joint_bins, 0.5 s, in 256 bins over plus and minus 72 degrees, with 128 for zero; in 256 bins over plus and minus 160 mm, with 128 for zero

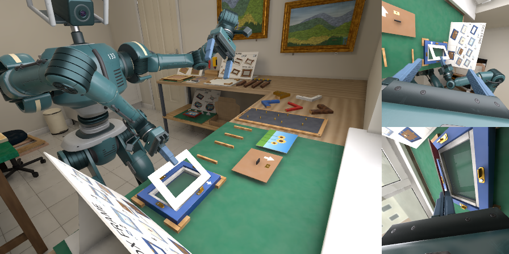R joints 101 -7 -132 114 -143 83 -126, 428 17 108, 80 0 -60, -60 5 -80, 0. L joints 74 63 -43 97 116 -88 -145, 468 250 386, 18 -68 -71, -14 -73 67, 110. Torso joints 384. Base. Camera 853 -366 496, -60 68 -42, 78 62 -9

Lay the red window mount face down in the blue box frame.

128 127 126 127 128 127 124 1 128 128 128 128 128 128 128 255 128 128 128 128
